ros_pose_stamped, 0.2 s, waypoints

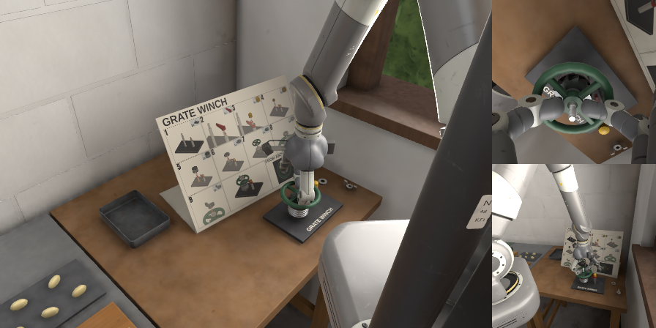R 456 137 91, -1 -1 -100, 100 -2 -1, 18, tips 0 -23 158, 30 108 170, 0 18 160, -30 95 176. Base. Camera -267 336 726, 80 -7 -60, -7 -100 2
pose: {position: {x: 0.4557, y: 0.1368, z: 0.0909}, orientation: {x: -0.716, y: -0.698, z: 0.006, w: 0.000}}
gripper: {position: 0.0184}
thumb: {thumb_x: 0.0000, thumb_y: -0.0233, thumb_z: 0.1577}
index: {index_x: 0.0303, index_y: 0.1078, index_z: 0.1705}
middle: {middle_x: 0.0000, middle_y: 0.0184, middle_z: 0.1597}
ring: {ring_x: -0.0303, ring_y: 0.0949, ring_z: 0.1765}
base: {forward: 0.0000, left: 0.0000, turn_left: 0.000}

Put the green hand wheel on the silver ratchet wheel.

pose: {position: {x: 0.4553, y: 0.1363, z: 0.0907}, orientation: {x: -0.716, y: -0.698, z: 0.006, w: 0.000}}
gripper: {position: 0.0038}
thumb: {thumb_x: 0.0000, thumb_y: -0.0198, thumb_z: 0.1557}
index: {index_x: 0.0303, index_y: 0.1082, index_z: 0.1704}
middle: {middle_x: 0.0000, middle_y: 0.0119, middle_z: 0.1567}
ring: {ring_x: -0.0303, ring_y: 0.0945, ring_z: 0.1766}
